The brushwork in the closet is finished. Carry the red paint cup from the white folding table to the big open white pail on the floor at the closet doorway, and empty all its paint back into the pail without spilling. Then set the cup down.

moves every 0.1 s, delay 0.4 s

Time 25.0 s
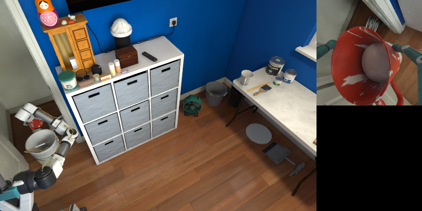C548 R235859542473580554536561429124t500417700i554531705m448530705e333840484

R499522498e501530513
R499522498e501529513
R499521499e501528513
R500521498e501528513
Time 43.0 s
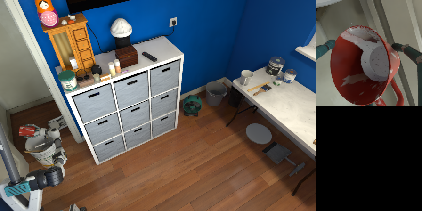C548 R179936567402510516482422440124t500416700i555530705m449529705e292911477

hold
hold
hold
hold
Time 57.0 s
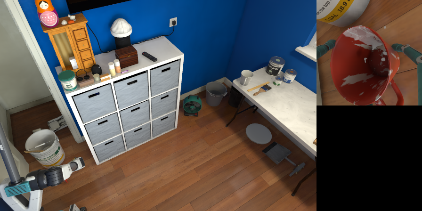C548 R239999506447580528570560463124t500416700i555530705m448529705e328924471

R500498498t500503500i492497500m507497500
Rt500501500i499500500m501500500
Rt500499500i501500500m499501500
Rt500498500i501501500m499501500
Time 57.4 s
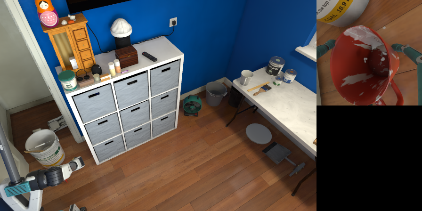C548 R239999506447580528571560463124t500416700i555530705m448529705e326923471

Rt500498501i502501501m499501501
Rt500498501i502502501m498501501
Rt500493501i512508500m487508500
Rt500493500i517511497m480512497
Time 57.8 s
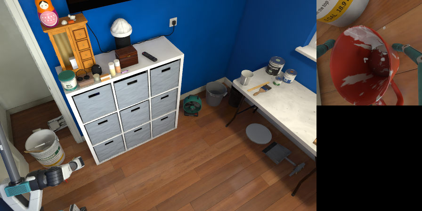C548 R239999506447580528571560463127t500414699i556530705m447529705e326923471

Rt500496499i518511495m480513495
Ri512508495m486509495
Ri507505497m492505497
Ri504503499
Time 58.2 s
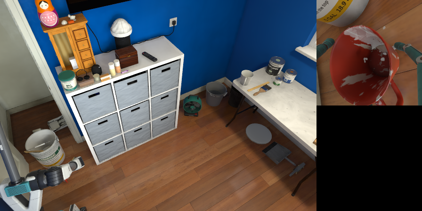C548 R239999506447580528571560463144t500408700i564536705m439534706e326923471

Rm498502499
hold
R501495497m499501499
R504488495i500500499
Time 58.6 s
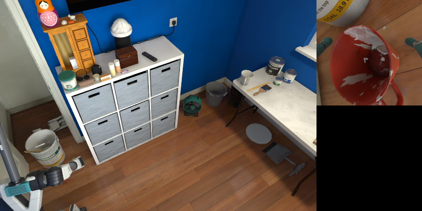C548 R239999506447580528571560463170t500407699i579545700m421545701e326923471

R509478492
R514466491
R517455491
R519449491
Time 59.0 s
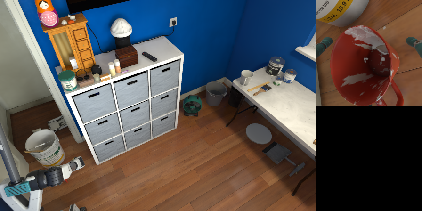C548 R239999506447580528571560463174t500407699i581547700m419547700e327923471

R518446491e553488493
R517445492e546484497
R514444493e540481500
R511442493e535480501
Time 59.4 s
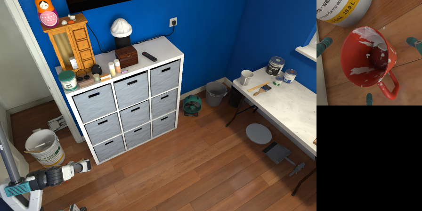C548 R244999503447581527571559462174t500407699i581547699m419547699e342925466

R508442494e530479503
R505443496e525480505
R503449497e519482507
R501459498500500500500e514486506
